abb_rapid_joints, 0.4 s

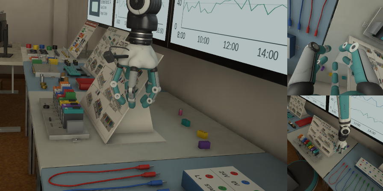R joints 46 66 99 0 16 -107, 397 -346 930, 0 1 -100, 48 88 0, 46, tips 0 -31 147, 29 -10 147, 18 25 146, -18 25 147, -29 -10 147. Torso joints 983. Base. Camera 124 -1185 1160, 32 92 -24, 95 -31 9
MoveAbsJ [45.8,65.5,98.8,0.2,16.0,-107.3], vmax, fine, tool0;
g_MoveTo 46.2;
Set_thumb [0.0,-31.0,146.5];
Set_index [29.4,-9.7,146.5];
Set_middle [18.2,25.4,146.3];
Set_ring [-18.3,25.1,146.8];
Set_little [-29.3,-9.6,146.6];
Set_torso [983.4];
Set_base [0.0,0.0,0.0];

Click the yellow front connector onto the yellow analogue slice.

MoveAbsJ [39.4,75.4,78.7,0.4,25.6,-88.0], vmax, fine, tool0;
g_MoveTo 46.1;
Set_thumb [0.0,-31.1,146.5];
Set_index [29.6,-9.7,146.5];
Set_middle [18.3,25.5,146.3];
Set_ring [-18.0,24.6,146.7];
Set_little [-29.9,-9.9,146.5];
